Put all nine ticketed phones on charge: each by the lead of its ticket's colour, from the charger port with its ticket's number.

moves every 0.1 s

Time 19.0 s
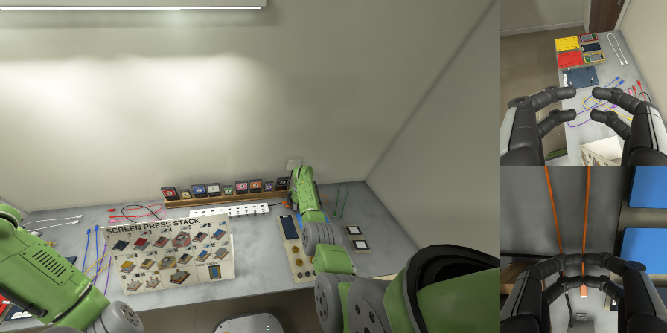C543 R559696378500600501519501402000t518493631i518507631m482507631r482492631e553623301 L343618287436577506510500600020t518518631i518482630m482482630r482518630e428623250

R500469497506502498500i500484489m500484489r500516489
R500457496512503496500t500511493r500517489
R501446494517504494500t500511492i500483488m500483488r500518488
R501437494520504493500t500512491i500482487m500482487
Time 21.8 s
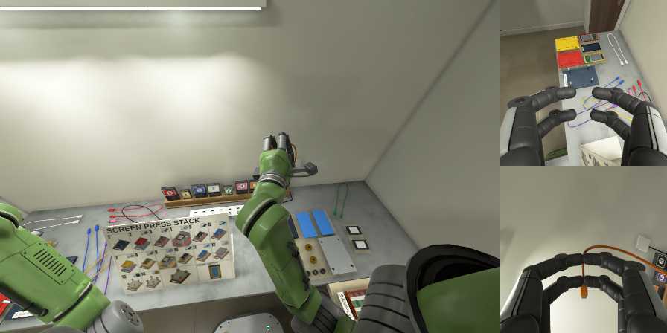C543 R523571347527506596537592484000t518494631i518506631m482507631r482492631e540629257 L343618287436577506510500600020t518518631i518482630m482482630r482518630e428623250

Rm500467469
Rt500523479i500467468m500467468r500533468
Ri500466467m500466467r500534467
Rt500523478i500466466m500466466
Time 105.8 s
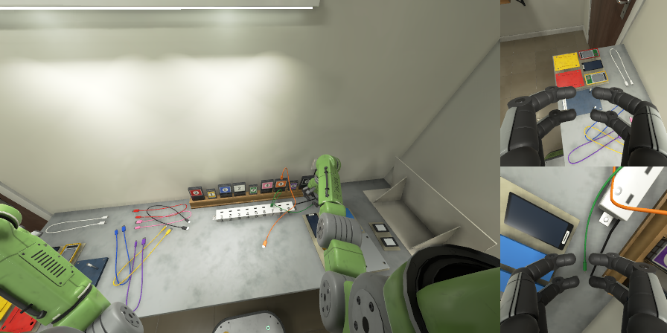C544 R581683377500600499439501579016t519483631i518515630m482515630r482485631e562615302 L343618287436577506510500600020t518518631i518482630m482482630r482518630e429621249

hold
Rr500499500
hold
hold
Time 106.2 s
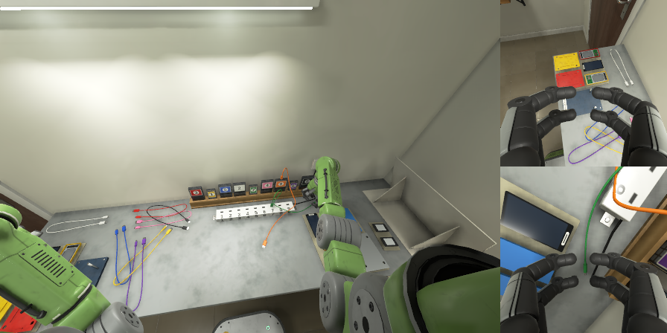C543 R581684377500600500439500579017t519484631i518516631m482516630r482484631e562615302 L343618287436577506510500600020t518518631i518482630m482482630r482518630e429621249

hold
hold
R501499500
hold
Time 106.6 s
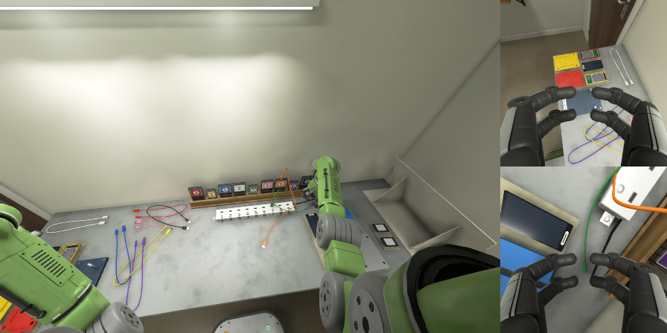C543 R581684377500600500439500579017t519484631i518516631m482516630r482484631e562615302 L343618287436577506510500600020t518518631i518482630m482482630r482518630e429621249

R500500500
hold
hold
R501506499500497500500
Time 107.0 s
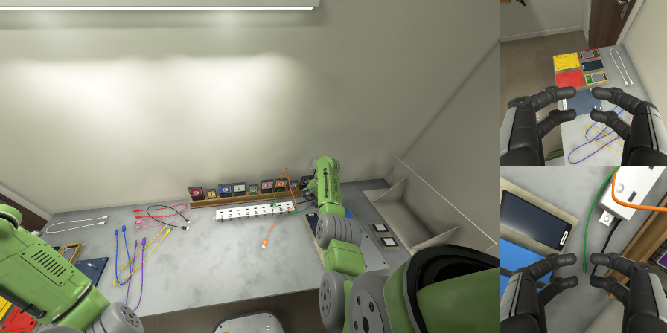C543 R581684377500600500439500579017t519484631i518516631m482516631r482484631e562615303 L343618287436577506510500600020t518518631i518482630m482482630r482518630e429621249

R503513500500495500500
R504519501500492500500
R503521502500490500500
R502520500500491500500
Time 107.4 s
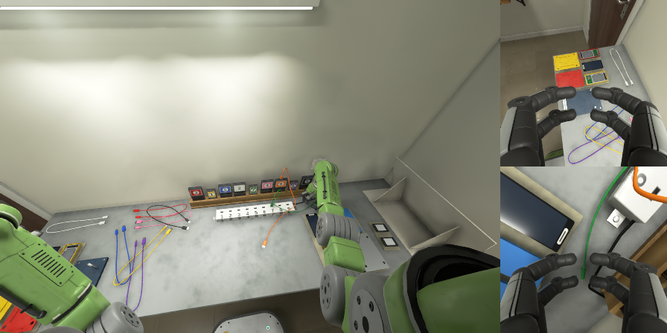C543 R582692378500600499430500571017t519484631i518516631m482516631r482484631e563617304 L343618287436577506510500600020t518518631i518482630m482482630r482518630e429621249

R501517499501494500500
R501514499501497500500
R500514499
R500512499
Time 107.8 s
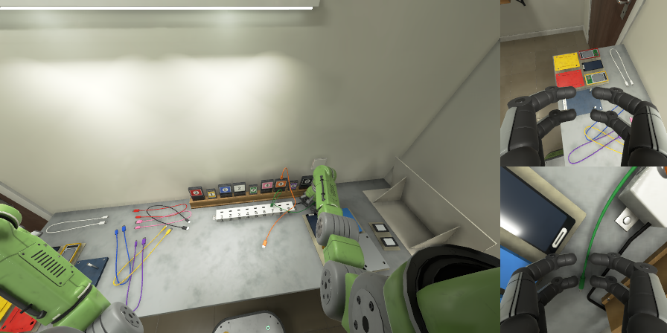C543 R583699378500600499427500568017t519484631i518516631m482516631r482484631e563618305 L343618287436577506510500600020t518518631i518482630m482482630r482518630e429621249

R500509499
R500506499
R500505499
hold
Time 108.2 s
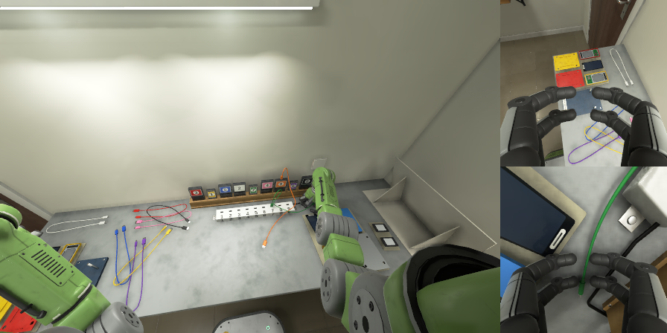C543 R583701378500600500427500568016t519484630i518516630m482516630r482484630e563619306 L343618287436577506510500600020t518518631i518482630m482482630r482518630e429621249

hold
hold
Rt500503500i500497500m500498500r500503500
R500502498t500505500i500495500m500495500r500505500
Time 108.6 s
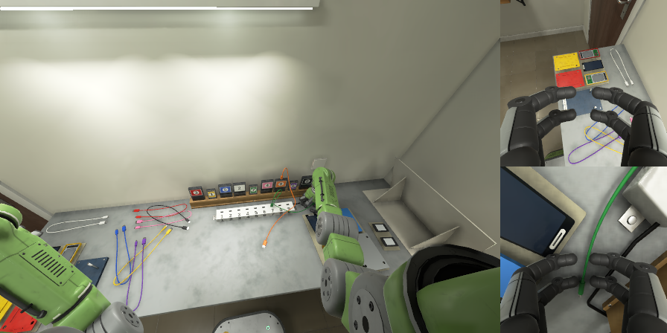C543 R583701379500600500427500568013t519486630i518515630m482515630r482486630e564619306 L343618287436577506510500600020t518518631i518482630m482482630r482518630e429621249

hold
Rt500503500i500495500m500496500r500505500
Rt500503501i500496501m500496501r500504501
Ri500496501m500496501r500504501
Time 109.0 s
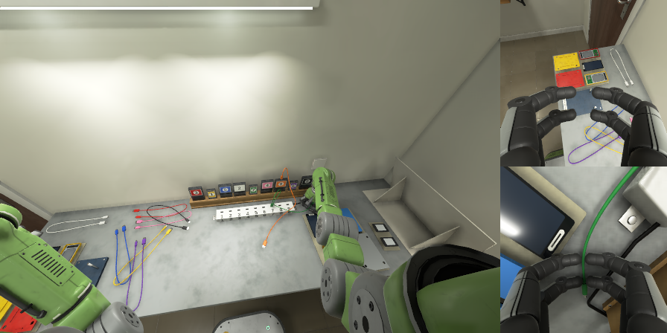C543 R583701378500600500427500568003t519490630i518509630m482510630r482491630e564619306 L343618287436577506510500600020t518518631i518482630m482482630r482518630e429621249

Rt500503500i500496500m500496500r500502500
Rt500504500i500495500m500501500r500499500
Rt500504500i500495500
Rt500504500i500494500
Rt500509493i500486490m500485491r500515491
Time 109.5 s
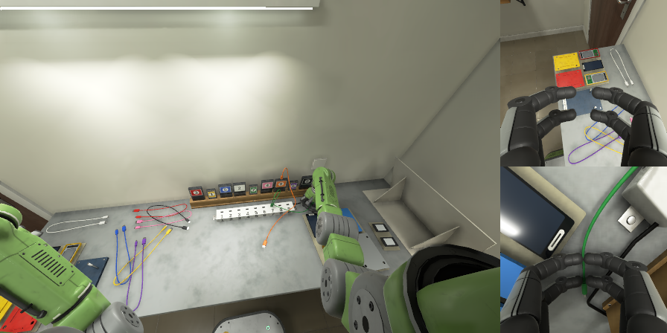C543 R583701379500600500427500568000t519492631i518508632m482511631r482490631e564619306 L343618287436577506510500600020t518518631i518482630m482482630r482518630e429621249

Rt500518485i500473477m500472479r500527479
Rt500521482i500469471m500469473r500531473
Rt500517486i500474477m500472477r500528477
Rt499515488i500476481m500475481r500525481
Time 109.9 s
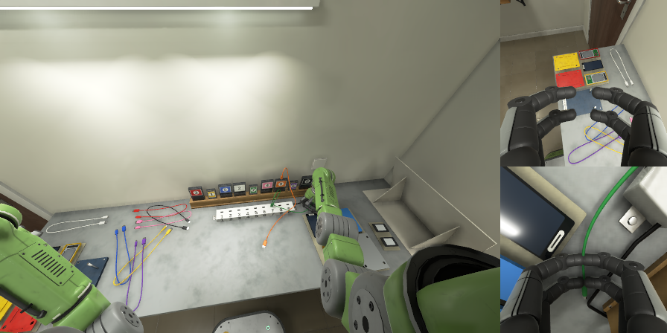C543 R583701378500600500427500568000t519496629i518504629m482507629r482493628e563619306 L343618287436577506510500600020t518518631i518482630m482482630r482518630e429621249

Rt499513491i500479485m500477485r500522485
Rt500511493i500482488m500480488r500519488
Rt500509495i500485491m500484491r500516491
R500498499t500507496i500488493m500487493r500512493
R500495499t500505497i500492495m500491496r500509496
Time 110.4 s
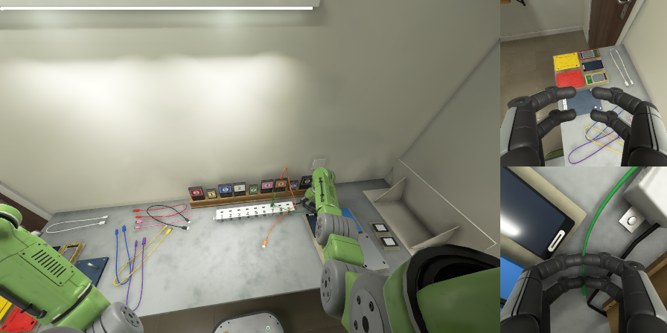C543 R583701378500600500427500568000t518494630i518505630m482508630r482493630e563619306 L343618287436577506510500600020t518518631i518482630m482482630r482518630e429621249

R500489499t500502499i500495498m500494498r500505498
R500482499
R500476499t500503498
R500474498500498499500i500495497r500506497
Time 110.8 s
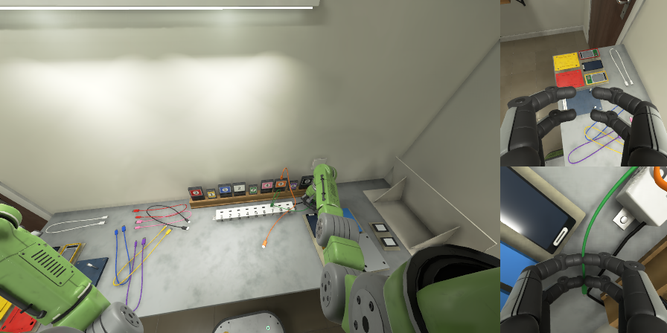C543 R583695378500600500427500568000t518494631i518505631m482508631r482493631e563618304 L343618287436577506510500600020t518518631i518482630m482482630r482518630e429621249

R498474498500492495500
R495475498500484491500
R492476497500478488500
R491477495499475486500
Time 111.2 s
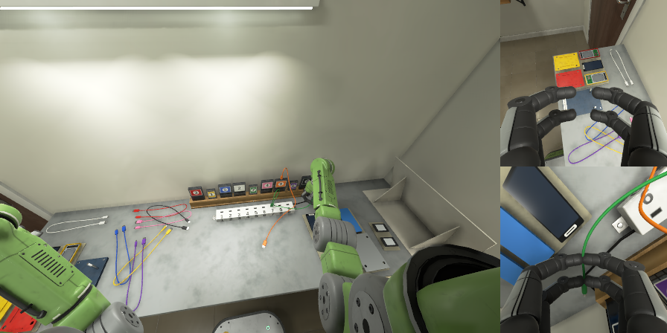C543 R581684378511599502415508553000t518494631i518505630m482508631r482493631e559618301 L343618287436577506510500600020t518518631i518482630m482482630r482518630e429621249

R489477493499474484500
R489477492498475483500
R488476492498475482500
R488476492498476482500
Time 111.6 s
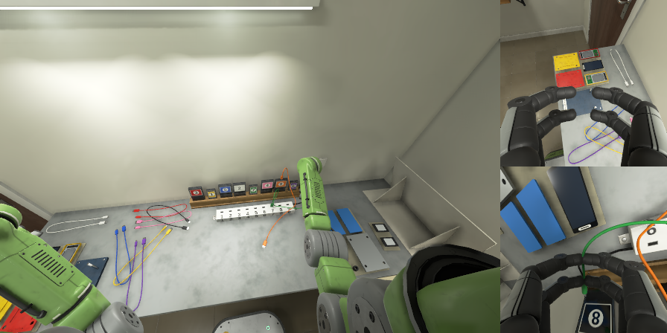C543 R578675375532594508407531519000t518494631i518505630m482508631r482493631e552622293 L343618287436577506510500600020t518518631i518482630m482482630r482518630e429621249

R486476492498477481500
R485477493499478479500
R482479493501479478500
R479482493502479478500
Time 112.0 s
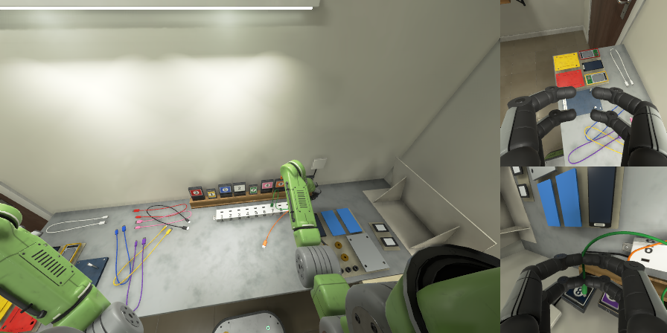C543 R572665373554582521418556490000t518494631i518505631m482508631r482493631e545627284 L343618287436577506510500600020t518518631i518482630m482482630r482518630e429621249

R478483494503479477500
R478484495503480477500
R478485495503481477500
R477486496504480477500
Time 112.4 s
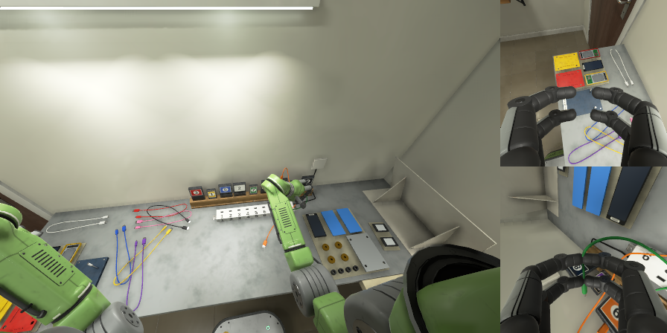C543 R563657371568560542446580473000t518494631i518505631m482508631r482493631e542632272 L343618287436577506510500600020t518518631i518482630m482482630r482518630e429621250

R476486498504480476500
R476486500503481476500
R475487503502481476500
R475488505502481476500
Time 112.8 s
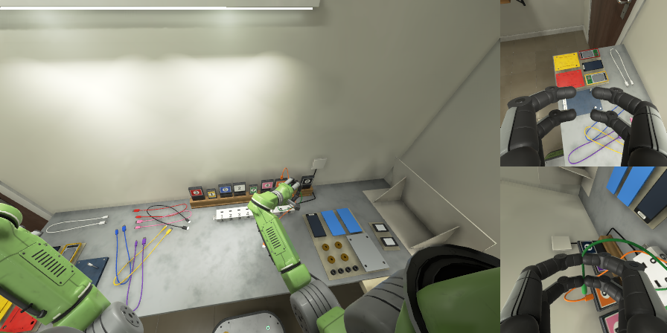C543 R552650372569535563484593466000t518494631i518505631m482508631r482493631e542636263 L343618287436577506510500600020t518518631i518482630m482482630r482518630e429621250

R473490507501481476500
R473492508500481476500
R472493507500481476500
R472496506500481475500
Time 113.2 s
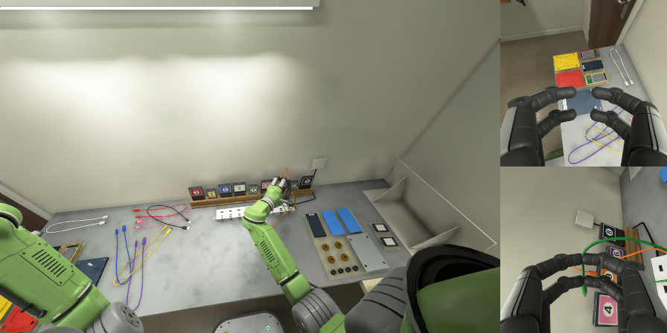C543 R540646376558512580525591468000t518494631i518505631m482508631r482493631e543637259 L343618287436577506510500600020t518518631i518482630m482482630r482518630e429621250

R471497505500482475500
R471498505500482475500
R471500505499483475500
R470501505499483474500
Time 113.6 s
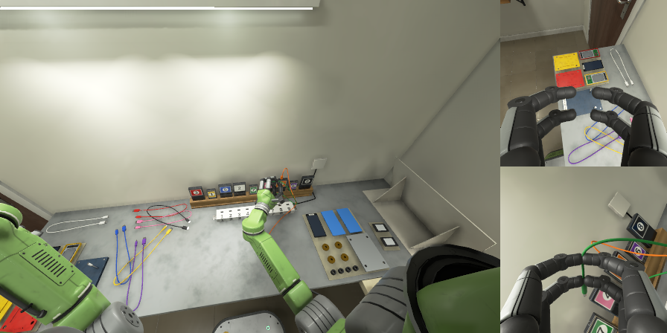C543 R527645379538495593563575478000t518494631i518505631m482508631r482493631e545639256 L343618287436577506510500600020t518518631i518482630m482482630r482518630e429621250

R470502505499483474500
R470504504499483474500
R471504506500484474500
R473504509500485473500
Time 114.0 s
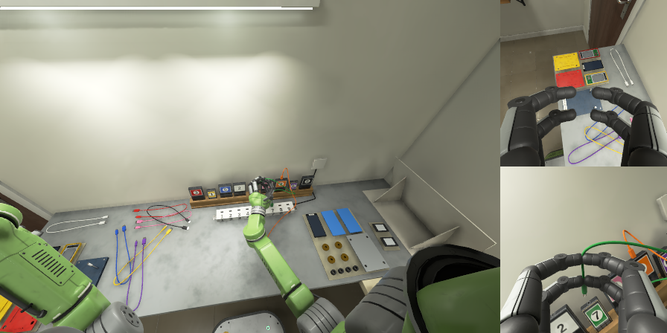C543 R513646381512487598589545495000t518494631i518505631m482508631r482493631e545639255 L343618287436577506510500600020t518518631i518482630m482482630r482518630e429621250

R477505513501487473500
R482507516501488474500
R490509519500491478500
R496509518500494483500
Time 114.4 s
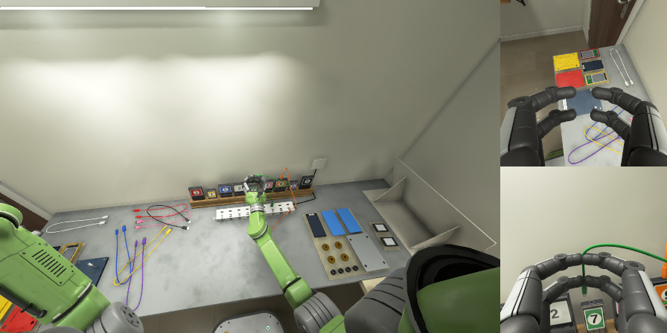C543 R504649387491485599599511511000t518494631i518505631m482508631r482493631e544640259 L343618287436577506510500600020t518518631i518482630m482482630r482518630e429621250

R500511513500497490500
R501511508
R501507503
hold
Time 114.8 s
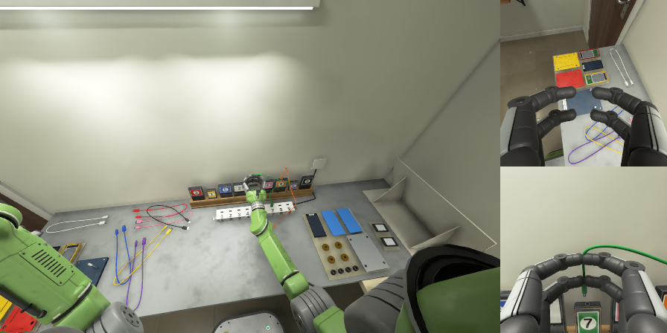C543 R504653391487486598599502513000t518494631i518505631m482508631r482493631e543641262 L343618287436577506510500600020t518518631i518482630m482482630r482518630e429621249

hold
hold
hold
R501500500
R502500500
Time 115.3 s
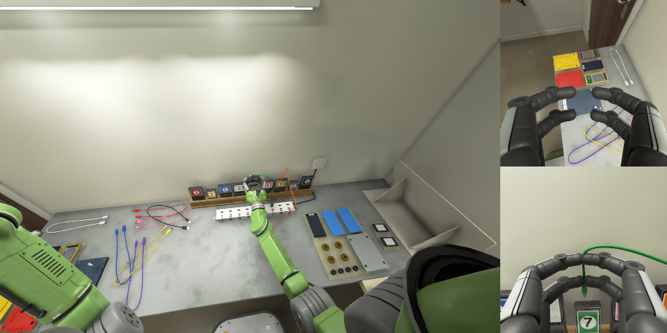C543 R504653392487486598599502513000t518494631i518505631m482508631r482493631e543641262 L343618287436577506510500600020t518518631i518482630m482482630r482518630e429621250

hold
hold
hold
R502501501495500499500
R502502502491500498500e501492499
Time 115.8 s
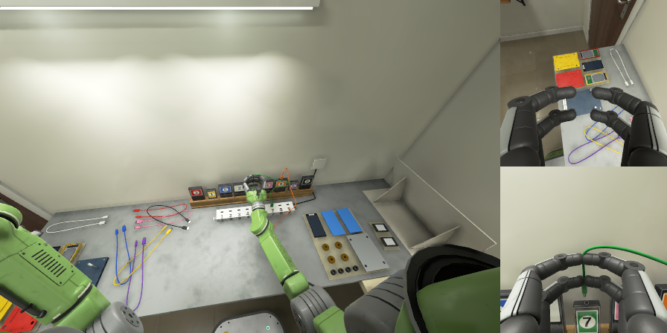C543 R504654392487489599599502513000t518494631i518505631m482508631r482493631e543641262 L343618287436577506510500600020t518518631i518482630m482482630r482518630e429621249

R502502503489500497500
R501502503490500497500
R501504501493499499500
R501504499i500494496m500493496r500507496
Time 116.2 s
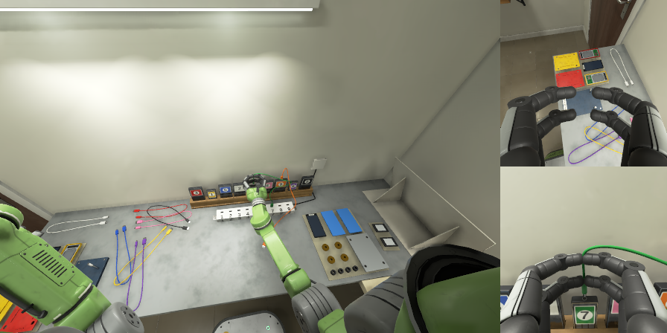C543 R504656393486502599599500514000t518494631i518505631m482508631r482493631e543636263 L343619287436577506510500600020t518518631i518482630m482482630r482518630e429622249

R501505499499500500500t500504497i500493496m500492496r500508496
R501505499t500505497i500492495m500491495r500509495
R501505499
R501505498t500506496i500491494m500490494r500510494
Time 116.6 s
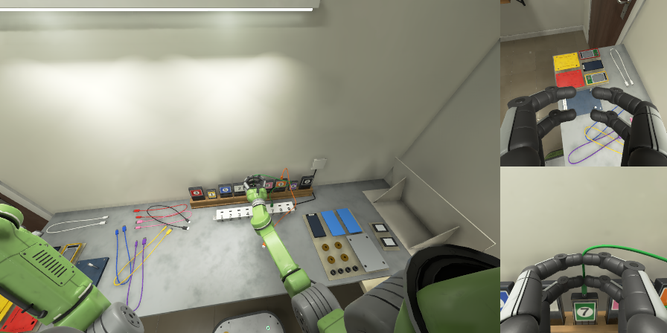C543 R504658393486503599599500514000t518494630i518505630m482508631r482493631e543637263 L343619287436577506510500600020t518518631i518482630m482482630r482518630e429622249

R502507498i500490494m500489493r500511493
R502509498t500507495i500489493
R502511498m500488492r500513492
R502512498t500508495i500488492m500487492
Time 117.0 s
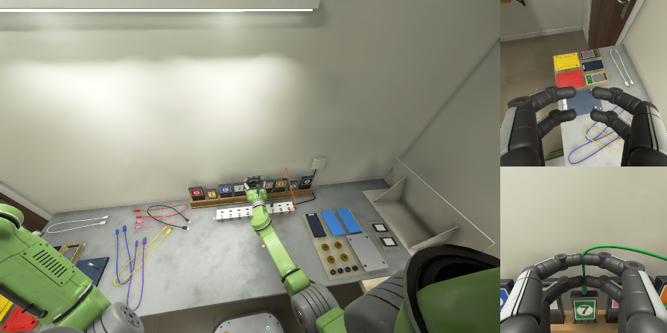C543 R504659394486502599599500514000t518494630i518505630m482507631r482493631e543638264 L343619287436577506510500600020t518518631i518482630m482482630r482518630e429622250

Ri500487492m500486491r500514491
R502509498t500509494i500486491m500485490r500515490
Rr500516490
Rt500510493i500485490m500484489r500516489
Ri500484489m500483488r500517488
R501506498t500511493r500518488
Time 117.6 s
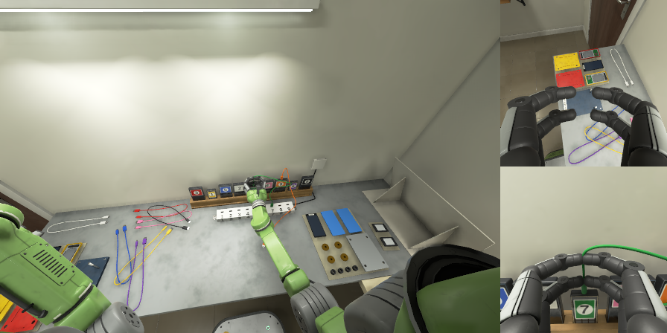C543 R504659394486502599599500514000t518494630i518505630m482507631r482492631e543638264 L343619287436577506510500600020t518518631i518482630m482482630r482518630e430622250

R501504498t500511492i500483488m500482487r500519487
R501502498i500482487m500481486
R501499499t500512492m500480486r500520486
R501498499t500513491i500481486m500480485r500521485
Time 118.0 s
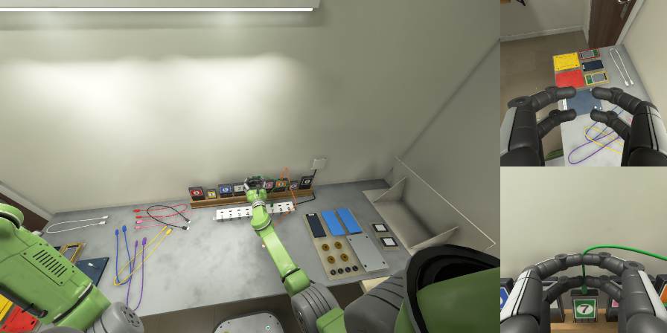C543 R504659393486503599599500514000t518494630i518505630m482507631r482493631e543637263 L343619287436577506510500600020t518518631i518482630m482482630r482518630e429622250

R501496499i500480485m500479484
Rt500513490m500478484r500522484
Rt500514490i500479484m500478483r500522483
Rt500514489i500478483m500477482r500523482
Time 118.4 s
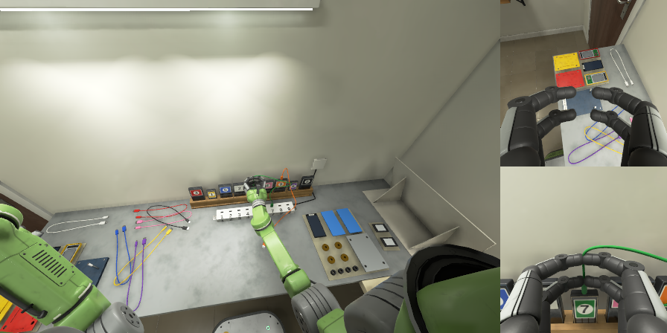C543 R504659393486503599599500514000t518495630i518505630m482507631r482493631e543637263 L343618287436577506510500600020t518518631i518482630m482482630r482518630e429622249

Rt500513491i500481486m500480485r500521485
R501499499t500510493i500484489m500483488r500517488
R501501499t501508495i500488493m500487492r500513492
R501503499t501506496i500490494m500489493r500511493
R501503499t500502497i500495496m500493495r500507495
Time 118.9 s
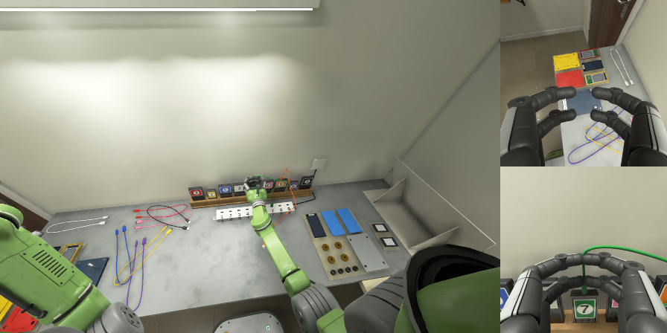C543 R504659393486503599599500514000t519494630i518505630m482507631r482493631e543637263 L343619287436577506510500600020t518518631i518482630m482482630r482518630e429622249

Rt500495499i500504499m500502498r500498498
Rt500491501i500510501m500508500r500492500
Rt500491501i500512501m500509500r500491500
Rt500494501i500510501m500509501r500491501
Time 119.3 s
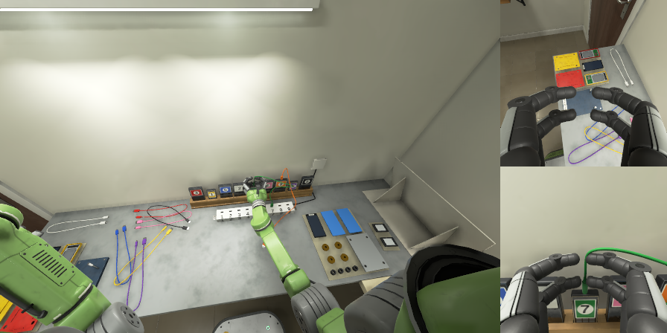C543 R504659393486503599599500514011t519486631i518513631m482512630r482487630e543638263 L343619287436577506510500600020t518518631i518482630m482482630r482518630e429622250

Ri500506500r500496501
Ri500501500m500501501
R501498497
R502497489
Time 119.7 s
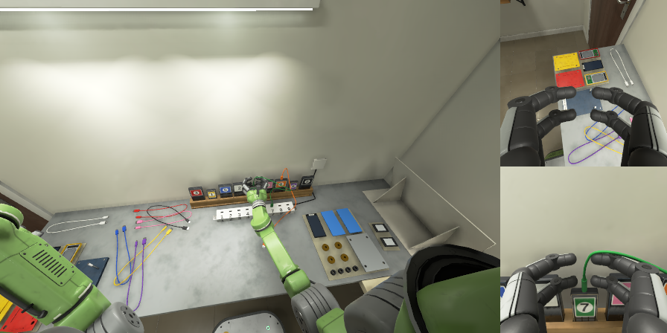C543 R504660393486503599599500514018t519483631i518517631m482517631r482483631e543637262 L343619287436577506510500600020t518518631i518482630m482482630r482518630e429622249

R503495478500501501500
R503495467499504504500
R501494460498509507500
R497494459495515512500
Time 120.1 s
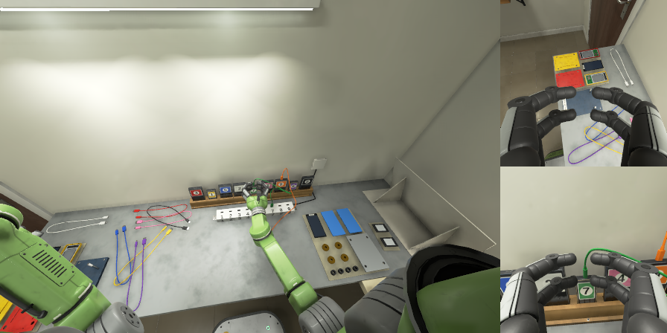C543 R505658381492504600600505508018t519483631i518517631m482516631r482483631e546635253 L343619287436577506510500600020t518518631i518482630m482482630r482518630e429622249

R493497461490519515500
R489500465484520515500
R486502467479519514500
R484503469476516512500
